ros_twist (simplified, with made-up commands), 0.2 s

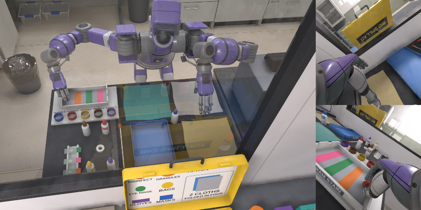R 244 -528 42, 13 9 -99, 97 21 14, 24, tips 15 27 124, 23 66 125, 6 66 126, -10 41 66. L 546 88 262, 0 0 -100, -100 0 0, 96, tips 15 12 123, 21 -106 124, 4 -106 125, -13 -107 122. Base. Camera 1295 -255 1169, -63 14 -76, 16 99 5

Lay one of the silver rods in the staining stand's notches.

right_twist: {linear: {x: 0.000, y: -0.001, z: 0.057}, angular: {x: 0.00, y: 0.00, z: 0.00}}
right_gripper: {position: 0.019}
right_thumb: {thumb_x: 0.000, thumb_y: 0.002, thumb_z: 0.000}
right_index: {index_x: 0.000, index_y: 0.003, index_z: -0.001}
right_middle: {middle_x: 0.000, middle_y: -0.001, middle_z: -0.005}
right_ring: {ring_x: 0.000, ring_y: -0.006, ring_z: 0.000}
left_twist: {linear: {x: 0.000, y: 0.000, z: 0.000}, angular: {x: 0.00, y: 0.00, z: 0.00}}
left_gripper: {position: 0.096}
left_thumb: {thumb_x: 0.000, thumb_y: 0.000, thumb_z: 0.000}
left_index: {index_x: 0.000, index_y: 0.000, index_z: 0.000}
left_middle: {middle_x: 0.000, middle_y: 0.000, middle_z: 0.000}
left_ring: {ring_x: 0.000, ring_y: 0.000, ring_z: 0.000}
cmd_vel: {linear: {x: 0.000, y: 0.000}, angular: {z: 0.00}}
